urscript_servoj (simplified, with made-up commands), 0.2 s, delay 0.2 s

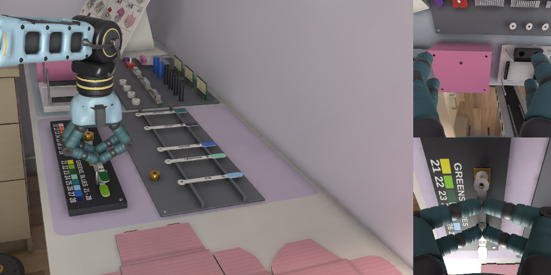R joints 27 79 -46 123 71 -80 42, 366 -325 814, 0 0 -100, 100 -2 0, 0, tips 19 -8 109, 19 8 109, -19 8 109, -19 -8 109. L joints 106 51 -95 94 -80 97 -47, 498 246 1023, 0 0 -100, 0 -100 0, 112, tips 19 66 131, 19 -66 131, -19 -66 131, -19 66 131. Torso joints 664. Base. Camera 243 -1046 1216, 38 82 -43, 92 -38 8
right: servoj([0.4693, 1.3724, -0.8006, 2.1423, 1.2414, -1.3988, 0.7373])
right: rq_move(255)
right: set_thumb([0.019, -0.008, 0.109])
right: set_index([0.019, 0.008, 0.109])
right: set_middle([-0.019, 0.008, 0.109])
right: set_ring([-0.019, -0.008, 0.109])
left: servoj([1.8456, 0.8939, -1.6506, 1.6417, -1.3889, 1.6927, -0.8182])
left: rq_move(0)
left: set_thumb([0.019, 0.066, 0.131])
left: set_index([0.019, -0.066, 0.131])
left: set_middle([-0.019, -0.066, 0.131])
left: set_ring([-0.019, 0.066, 0.131])
set_torso([0.664])
set_base([0.000, 0.000, 0.0000])

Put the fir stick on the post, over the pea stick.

right: servoj([0.4456, 1.3414, -0.8245, 2.1092, 1.1957, -1.3685, 0.7360])
right: set_thumb([0.019, -0.005, 0.107])
right: set_index([0.019, 0.003, 0.106])
right: set_middle([-0.019, 0.004, 0.106])
right: set_ring([-0.019, -0.003, 0.106])
set_base([0.000, 0.000, 0.0004])
